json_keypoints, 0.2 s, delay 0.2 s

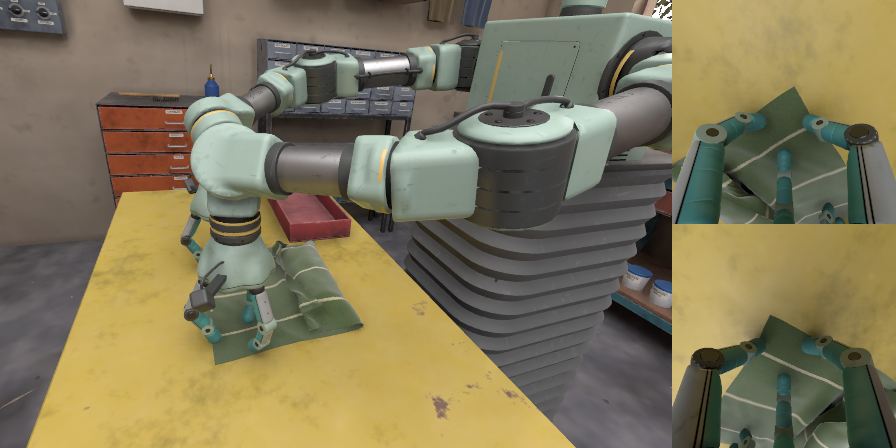R 616 -99 15, 0 0 -100, -100 0 0, 48, tips 0 -32 147, 28 15 146, -27 15 146. L 611 105 15, 0 0 -100, 100 0 0, 48, tips 0 32 146, 28 -15 146, -27 -15 146. Base. Camera 653 512 373, -36 -83 -42, -93 36 8
{"right": {"points": [615.5, -99.1, 134.8, 649.8, -99.2, 14.9, 582.2, -99.1, 14.6], "thumb": [0.0, -32.3, 146.6], "index": [28.2, 14.7, 146.2], "middle": [-27.2, 15.4, 146.3]}, "left": {"points": [610.7, 104.9, 134.7, 644.9, 104.7, 14.7, 577.0, 104.9, 14.6], "thumb": [0.0, 32.5, 146.1], "index": [28.4, -15.3, 146.0], "middle": [-27.2, -15.2, 146.2]}, "base": [0.0, 0.0, 0.000]}

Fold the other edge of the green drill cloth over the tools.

{"right": {"points": [616.0, -98.5, 128.4, 650.2, -98.3, 8.4, 581.9, -98.3, 8.4], "thumb": [0.0, -31.8, 146.7], "index": [27.8, 17.1, 147.0], "middle": [-27.8, 16.0, 146.6]}, "left": {"points": [611.0, 105.1, 128.6, 633.5, 105.1, 8.6, 588.4, 105.2, 8.6], "thumb": [0.0, 23.1, 144.1], "index": [17.4, -9.9, 143.0], "middle": [-16.5, -9.6, 142.5]}, "base": [0.0, -0.1, 0.000]}
